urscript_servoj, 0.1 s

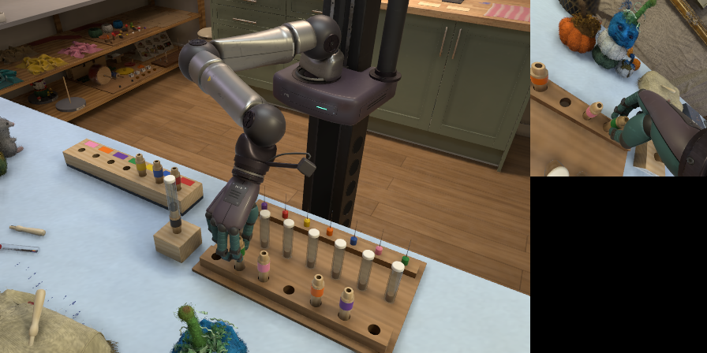R joints 20 90 91 86 -123 71 62, 644 235 79, 0 0 -100, 99 16 0, 15, tips 15 30 124, 24 59 125, 6 61 125, -10 40 65, -21 39 59. Torso joints 769. Base. Camera 1062 639 666, -63 -52 -58, -64 77 1
servoj([0.3459, 1.5783, 1.5857, 1.4976, -2.1425, 1.2442, 1.0814])
rq_move(214)
set_thumb([0.015, 0.030, 0.124])
set_index([0.024, 0.059, 0.125])
set_middle([0.006, 0.061, 0.125])
set_ring([-0.010, 0.040, 0.065])
set_little([-0.021, 0.039, 0.059])
set_torso([0.769])
set_base([0.000, 0.000, 0.0000])

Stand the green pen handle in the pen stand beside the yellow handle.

servoj([0.3494, 1.5184, 1.6308, 1.4962, -2.0770, 1.2854, 1.0521])
rq_move(254)
set_thumb([0.016, 0.047, 0.119])
set_index([0.022, 0.051, 0.123])
set_middle([0.006, 0.053, 0.122])
set_ring([-0.010, 0.040, 0.062])
set_little([-0.020, 0.039, 0.056])
set_torso([0.765])
